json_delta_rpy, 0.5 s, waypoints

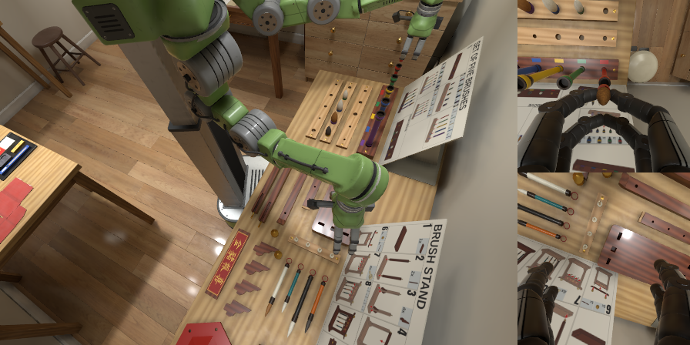R 382 -446 178, 0 0 -100, 0 100 0, 126, tips 18 -74 147, 18 74 147, -18 74 147, -18 -74 147. L 655 151 203, 0 0 -100, 39 92 0, 9, tips 18 12 145, 18 -13 145, -18 -5 142, -18 5 142. Base. Camera 279 -664 866, -16 47 -87, 99 7 -15

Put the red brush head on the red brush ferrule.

{"right": {"position": {"x": 0.4, "y": -0.5, "z": -0.5}, "index": {"index_x": 0.0, "index_y": -0.1, "index_z": 0.0}, "middle": {"middle_x": 0.0, "middle_y": -0.1, "middle_z": 0.0}, "ring": {"ring_x": 0.0, "ring_y": 0.1, "ring_z": 0.0}}, "left": {"position": {"x": -0.1, "y": 2.0, "z": -16.0}, "rotation": {"roll": -0.1, "pitch": 0.3, "yaw": 0.9}, "grip": 0.00, "thumb": {"thumb_x": 0.2, "thumb_y": -32.3, "thumb_z": -20.6}, "index": {"index_x": 0.0, "index_y": 44.0, "index_z": -31.3}, "middle": {"middle_x": 0.0, "middle_y": 34.0, "middle_z": -25.6}, "ring": {"ring_x": 0.0, "ring_y": -34.9, "ring_z": -26.1}}, "base": {"forward": -0.1, "left": 0.2, "turn_left": 0.1}}
